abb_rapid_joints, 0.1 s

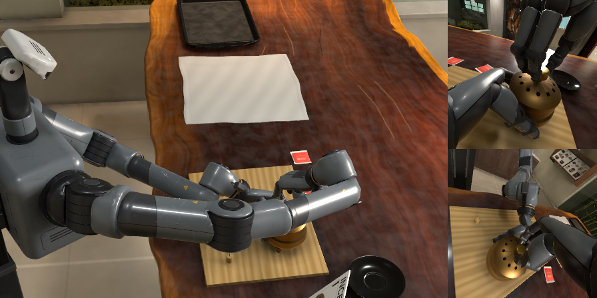R joints 73 69 -86 58 -40 84 73, 587 -305 921, 0 0 -100, -21 98 0, 19, tips 16 27 123, 25 64 124, 6 62 124, -14 43 56. L joints 49 -1 -62 68 9 -39 101, 587 -287 836, -1 -73 -68, -100 1 -1, 96, tips 16 13 122, 29 -110 122, 6 -105 125, -17 -100 121. Torso joints 594. Base. Camera -288 -1119 2100, 48 60 -64, 79 -61 3
T_ROB_R: MoveAbsJ [73.2,68.9,-86.0,57.8,-39.8,84.2,73.2], vmax, fine, tool0;
T_ROB_R: g_MoveTo 19.3;
T_ROB_R: Set_thumb [16.0,27.4,123.4];
T_ROB_R: Set_index [25.1,64.1,124.4];
T_ROB_R: Set_middle [5.6,62.2,123.8];
T_ROB_R: Set_ring [-13.6,43.1,56.2];
T_ROB_L: MoveAbsJ [48.7,-1.0,-62.5,67.8,9.0,-38.8,101.4], vmax, fine, tool0;
T_ROB_L: g_MoveTo 96.0;
T_ROB_L: Set_thumb [16.4,13.3,121.6];
T_ROB_L: Set_index [29.4,-109.6,121.9];
T_ROB_L: Set_middle [5.6,-104.6,124.7];
T_ROB_L: Set_ring [-17.4,-100.2,121.2];
Set_torso [593.5];
Set_base [0.0,0.0,0.0];

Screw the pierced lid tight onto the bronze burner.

T_ROB_R: MoveAbsJ [73.2,68.6,-86.1,57.3,-39.9,84.8,72.3], vmax, fine, tool0;
T_ROB_R: g_MoveTo 5.8;
T_ROB_R: Set_thumb [16.0,28.4,123.4];
T_ROB_R: Set_index [25.1,63.1,124.4];
T_ROB_R: Set_middle [5.6,61.2,123.8];
T_ROB_R: Set_ring [-13.5,43.1,56.1];
T_ROB_L: MoveAbsJ [48.7,-1.6,-62.5,67.1,8.3,-38.7,101.9], vmax, fine, tool0;
T_ROB_L: g_MoveTo 89.2;
T_ROB_L: Set_thumb [19.5,-15.2,126.5];
T_ROB_L: Set_index [28.4,-91.7,127.0];
T_ROB_L: Set_middle [4.6,-93.8,125.6];
T_ROB_L: Set_ring [-17.8,-100.4,121.3];
